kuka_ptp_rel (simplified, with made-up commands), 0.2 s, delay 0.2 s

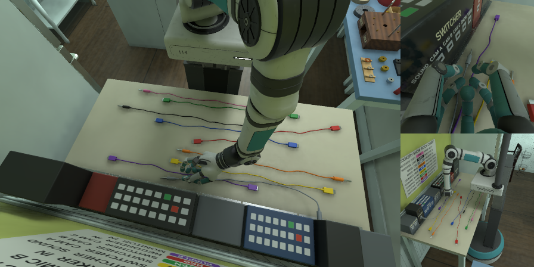R joints -30 66 113 98 -55 143, 477 5 43, 32 -75 -57, -72 20 -66, 24, tips 0 -28 146, 27 -9 147, 7 10 147, 12 -16 93, -11 -4 146. Torso joints 856. Base. Camera 598 126 735, -39 -15 -91, -21 97 -7

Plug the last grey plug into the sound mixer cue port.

PTP_REL {A1 0.08, A2 0.05, A3 -0.06, A4 -0.07, A5 0.01, A6 -0.02}
